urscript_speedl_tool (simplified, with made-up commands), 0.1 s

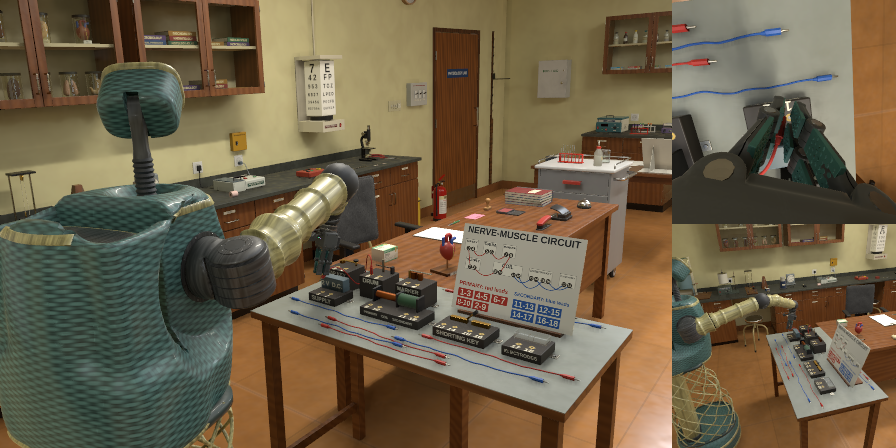R -80 689 2084, -20 98 -9, -42 0 91, 11. Base. Camera 817, -1 24 97, 100 4 0

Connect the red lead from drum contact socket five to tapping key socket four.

speedl(in_tool([-0.061, 0.050, -0.047, 0.03, -0.64, -0.22]), a=5)
rq_move(242)
set_base([0.000, 0.000, 0.00])
